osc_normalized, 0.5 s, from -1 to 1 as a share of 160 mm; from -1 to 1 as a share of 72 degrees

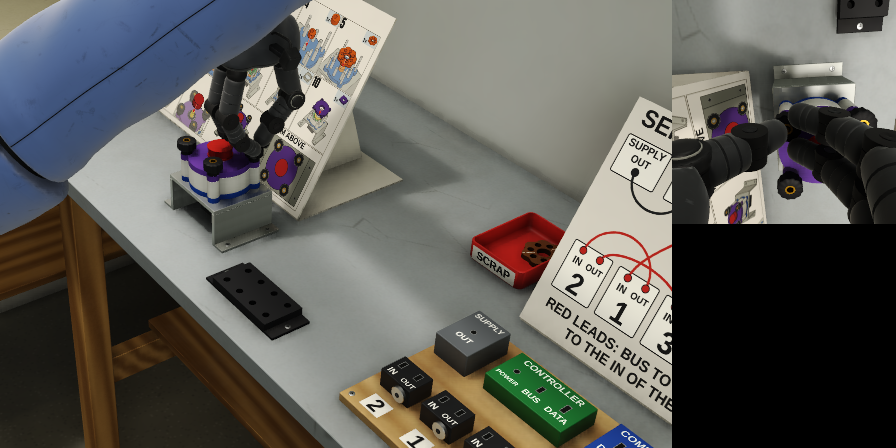R 649 -60 133, 0 1 -100, -97 23 0, 0, tips 0 -9 174, 15 12 177, -15 14 178. Camera -159 -977 832, 60 57 -56, 71 -70 5

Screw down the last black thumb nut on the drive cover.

[-0.008, -0.013, -0.001, -0.002, 0.000, -0.719, 1.00, 0.000, 0.009, -0.003, 0.000, -0.009, -0.004, 0.000, -0.009, -0.006]
